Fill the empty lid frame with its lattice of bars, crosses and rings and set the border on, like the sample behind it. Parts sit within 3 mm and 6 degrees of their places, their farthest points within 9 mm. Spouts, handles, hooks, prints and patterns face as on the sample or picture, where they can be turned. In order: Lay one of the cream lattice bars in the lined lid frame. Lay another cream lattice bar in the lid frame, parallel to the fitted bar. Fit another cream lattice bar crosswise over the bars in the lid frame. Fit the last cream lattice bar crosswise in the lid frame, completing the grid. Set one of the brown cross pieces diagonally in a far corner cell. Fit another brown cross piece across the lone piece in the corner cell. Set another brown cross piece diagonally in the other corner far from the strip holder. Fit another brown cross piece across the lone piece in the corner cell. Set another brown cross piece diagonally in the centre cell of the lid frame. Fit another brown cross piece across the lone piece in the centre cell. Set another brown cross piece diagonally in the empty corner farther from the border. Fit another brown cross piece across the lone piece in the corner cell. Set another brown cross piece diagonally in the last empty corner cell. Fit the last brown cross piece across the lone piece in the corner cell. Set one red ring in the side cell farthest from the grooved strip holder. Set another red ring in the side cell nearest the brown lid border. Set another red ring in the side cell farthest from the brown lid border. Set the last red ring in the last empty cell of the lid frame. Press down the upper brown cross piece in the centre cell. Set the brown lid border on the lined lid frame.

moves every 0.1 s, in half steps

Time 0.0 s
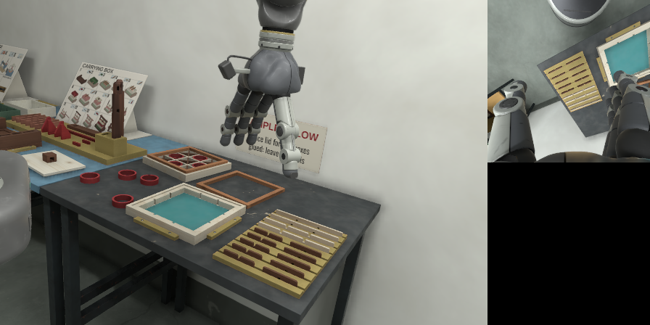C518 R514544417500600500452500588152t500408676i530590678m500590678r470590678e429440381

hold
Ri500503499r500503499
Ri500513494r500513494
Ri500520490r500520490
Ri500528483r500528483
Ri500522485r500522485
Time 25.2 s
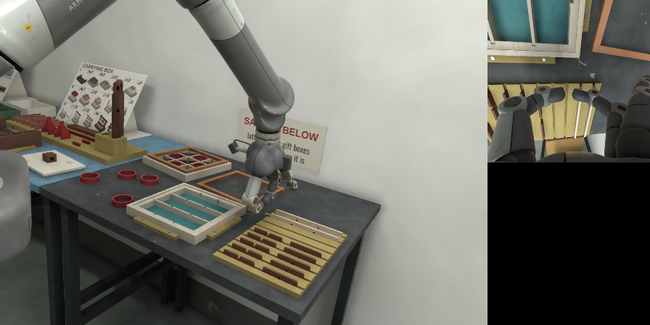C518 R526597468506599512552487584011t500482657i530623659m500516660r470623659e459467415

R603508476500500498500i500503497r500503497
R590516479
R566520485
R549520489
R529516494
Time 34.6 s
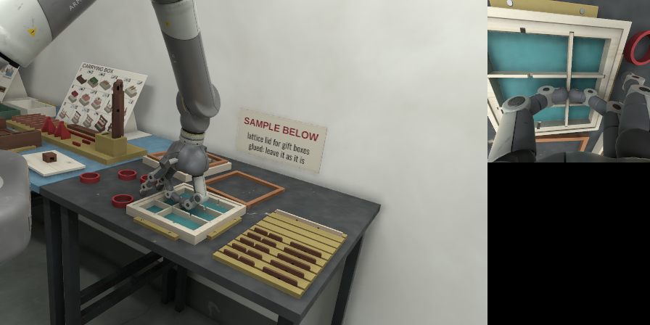C518 R470605476489599506415488552000t500488657i530602673m500509659r470602673e454461412

R500514498
R500516498
hold
hold
hold
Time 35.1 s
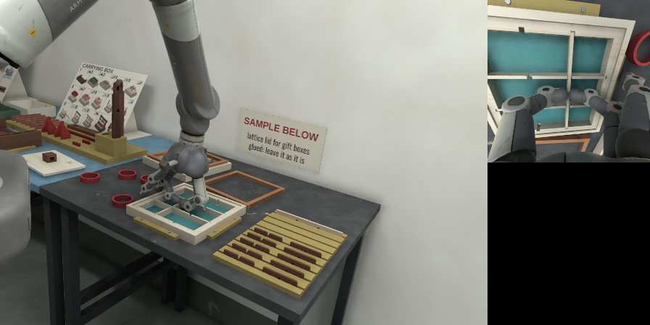C518 R470606476489599506415488552000t500487657i530602673m500510658r470602673e454462412

R500500500t500501500m500498500
R500492500t500500501m500499500
R500490500t500498500m500501500
R500486498t500497500m500503500
R504484499500502500500t500495500i500509495m500506500r500509495
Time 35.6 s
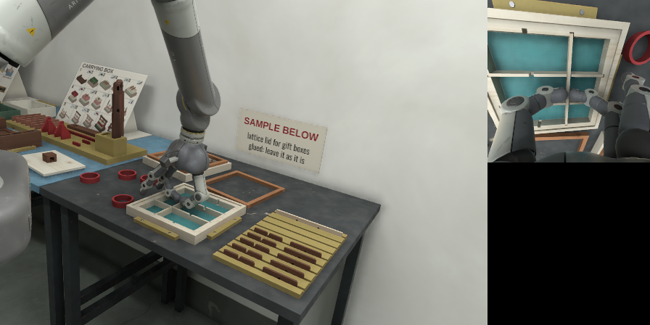C518 R470604476489599506415488552001t500486657i530602673m500510659r470602673e453461411

R510482498500506500500i500515490m500506501r500515490
R524480498500514500500i500514490r500514490
R544480496500524500500i500512491r500512491
R568480495500536500500t500499501i500510492r500510492
R588480492500546502500
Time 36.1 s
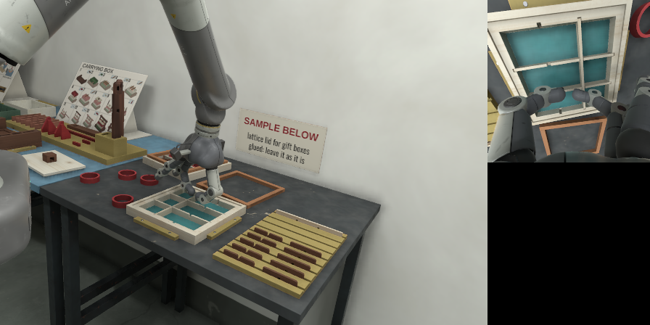C518 R482598475491599508430487570011t500482658i530622660m500516660r470621660e454459409

R604488491500554500500r500504496
R614496491500560500500i500502498
R616500490502562500500
R618500490502562498500
R616500490500562498500
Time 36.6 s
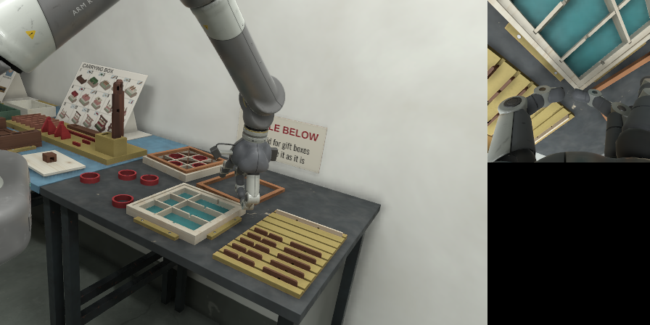C518 R511597473495599512474487596011t500481658i530624657m500516660r470624657e461465409

R617500492500562498500
R617500492500562498500
R614502491502562498500
R604508493502556498500
R590516493500548498500
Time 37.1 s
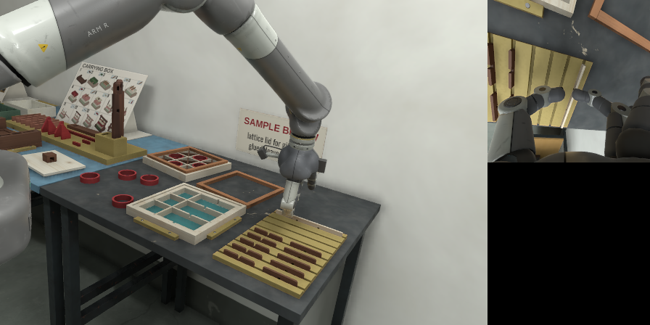C518 R544598470503599512536487593011t500481658i530624657m500516660r470624657e470478414

R568520495500536498500
R550520497499526496500
R530516498501516496500
R514512501502508498500
R506506499
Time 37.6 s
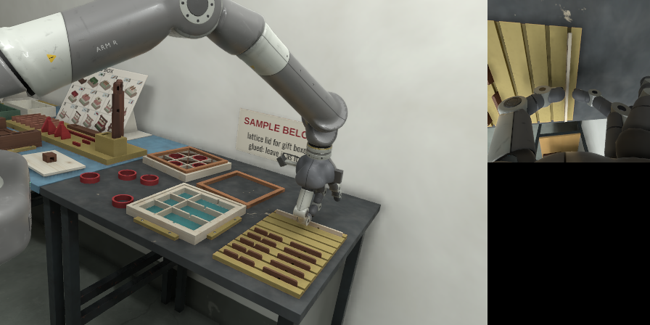C518 R555602470507599511552487584011t500481658i530624657m500516660r470624657e474487417

hold
hold
hold
R498506502t500505500m500496501
R498512502
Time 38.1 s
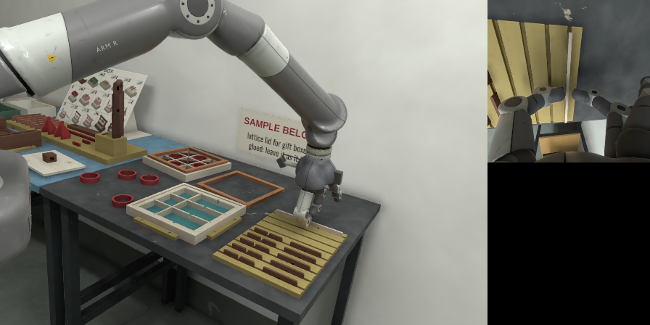C518 R555603470507599511552487584008t500483658i530624657m500515660r470624657e475488417

R498512502t500505499m500495500
R500508500t500504500m500495500
Rt500504500m500495500
Rt500504500m500496500
Rt500500499m500498498r500500501
